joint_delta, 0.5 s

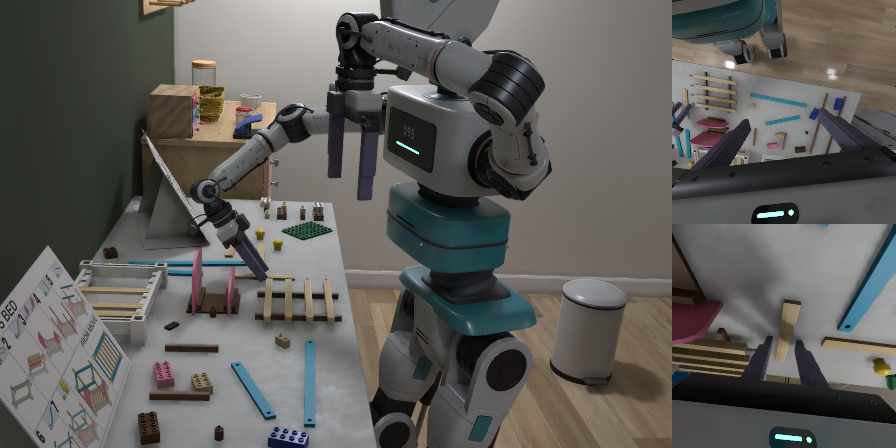R joints 70 57 -102 72 -72 88 31, 333 -387 18, -54 19 -82, -33 -94 0, 42. L joints 134 40 -98 111 129 -97 71, 340 152 418, 0 0 -100, 0 100 0, 128. Torso joints 389. Base. Camera 840 1293 772, -37 -87 -33, -93 37 6

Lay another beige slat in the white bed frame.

R503503501505500503503458 B500500500
